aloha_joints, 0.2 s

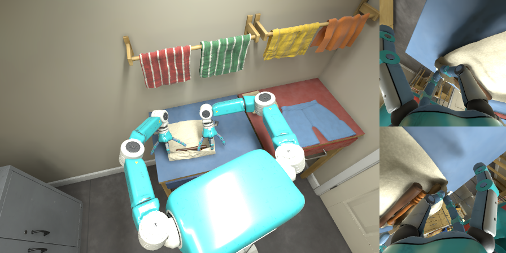R joints 76 41 -80 93 -66 86 75, 360 -125 850, -53 11 -84, -82 19 54, 0, tips 0 -4 125, 75 0 122, 0 9 125, -75 0 122. L joints 90 20 -98 54 -57 96 33, 448 101 846, -53 11 -84, 82 -19 -54, 0, tips 0 3 120, 95 0 109, 0 -10 119, -97 0 107. Torso joints 408. Base. Camera -92 181 1868, 52 -21 -83, -44 -90 -5
[1.566, 0.344, -1.707, 0.939, -0.989, 1.668, 0.584, 0.00, 0.000, 0.003, 0.120, 0.095, 0.000, 0.109, 0.000, -0.010, 0.119, -0.097, 0.000, 0.107, 1.319, 0.722, -1.391, 1.617, -1.151, 1.505, 1.316, 0.00, 0.000, -0.004, 0.125, 0.075, 0.000, 0.122, 0.000, 0.009, 0.125, -0.075, 0.000, 0.122, 0.408, 0.000, 0.000, 0.000]

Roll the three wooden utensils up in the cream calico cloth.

[1.557, 0.307, -1.712, 0.870, -0.991, 1.692, 0.558, 0.00, 0.000, -0.007, 0.113, 0.097, 0.000, 0.107, 0.000, -0.002, 0.115, -0.096, 0.000, 0.108, 1.306, 0.706, -1.389, 1.564, -1.129, 1.526, 1.275, 0.00, 0.000, 0.018, 0.111, 0.076, 0.000, 0.121, 0.000, -0.021, 0.104, -0.075, 0.000, 0.122, 0.408, 0.000, 0.000, 0.000]
